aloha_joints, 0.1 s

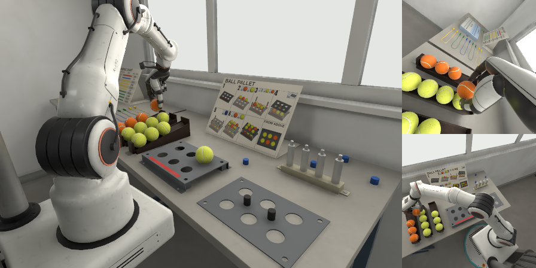R joints -33 37 73 20 53 -76, 615 490 160, 2 0 -100, 24 97 1, 34, tips 22 28 177, 22 105 178, 9 62 91, -14 59 81, -31 59 73. Torso joints 474. Base. Camera -85 -450 436, 69 63 -37, 66 -75 -4
[-0.581, 0.643, 1.275, 0.356, 0.926, -1.333, 0.25, 0.022, 0.028, 0.177, 0.022, 0.105, 0.178, 0.009, 0.062, 0.091, -0.014, 0.059, 0.081, -0.031, 0.059, 0.073, 0.474, 0.000, 0.000, 0.000]

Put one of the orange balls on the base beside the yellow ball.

[-0.513, 0.571, 1.388, 0.398, 1.023, -1.554, 0.14, 0.022, 0.039, 0.176, 0.022, 0.096, 0.177, 0.009, 0.063, 0.089, -0.015, 0.061, 0.079, -0.030, 0.059, 0.072, 0.474, 0.000, 0.000, 0.000]
